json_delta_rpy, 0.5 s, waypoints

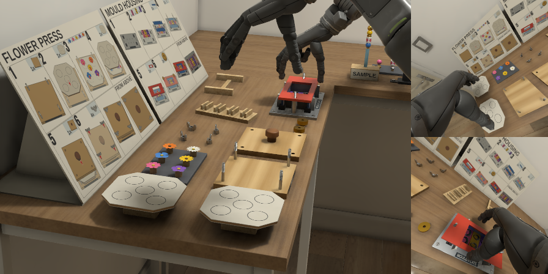R 486 -246 889, 1 1 -100, 100 -2 1, 83, tips 15 -2 125, 24 95 126, 6 96 126, -10 40 66, -21 39 59. L 499 306 1059, 0 0 -100, -100 0 0, 96, tips 15 12 123, 21 -106 124, 4 -106 125, -13 -107 122, -28 -104 102. Base. Camera 333 1354 1340, 23 -90 -37, -97 -25 3

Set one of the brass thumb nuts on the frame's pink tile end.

{"right": {"position": {"x": -16.6, "y": 124.6, "z": 2.0}, "rotation": {"roll": -0.4, "pitch": 0.5, "yaw": -3.5}, "grip": 0.45, "thumb": {"thumb_x": 0.0, "thumb_y": 19.9, "thumb_z": 0.0}, "index": {"index_x": -0.1, "index_y": -20.6, "index_z": 0.0}, "middle": {"middle_x": 0.0, "middle_y": -21.3, "middle_z": 0.1}, "ring": {"ring_x": 0.0, "ring_y": 0.0, "ring_z": -0.3}, "little": {"little_x": 0.6, "little_y": 0.1, "little_z": 0.9}}, "left": {"position": {"x": 0.2, "y": 1.1, "z": -0.6}}, "base": {"forward": -0.1, "left": 0.0, "turn_left": 0.0}}
